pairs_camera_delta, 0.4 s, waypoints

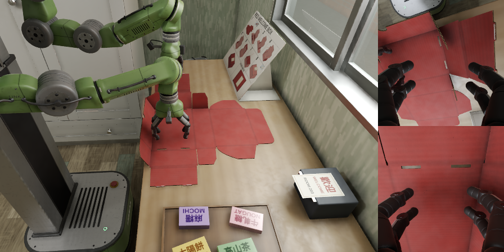R -65 25 921, 0 76 65, -100 4 -4, 85, tips 18 -51 147, 18 50 147, -18 48 146, -18 -48 147. L -65 -185 982, -1 80 59, 24 -58 78, 87, tips 18 51 146, 18 -52 146, -18 -52 146, -18 52 146. Base. Camera 646, 0 -76 -65

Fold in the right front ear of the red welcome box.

R: position x=-8 y=-19 z=-37 rotation rx=+0.2 ry=+2.6 rz=-2.3 grip=-28 thumb thumb_x=+0 thumb_y=+11 thumb_z=-5 index index_x=+0 index_y=-20 index_z=-16 middle middle_x=+0 middle_y=-20 middle_z=-16 ring ring_x=+0 ring_y=+21 ring_z=-16 | L: position x=+1 y=+20 z=-10 rotation rx=+3.2 ry=+12.1 rz=+9.3 grip=+23 thumb thumb_x=+0 thumb_y=+11 thumb_z=-1 index index_x=+0 index_y=-11 index_z=+0 middle middle_x=+0 middle_y=-11 middle_z=+0 ring ring_x=+0 ring_y=+11 ring_z=+0
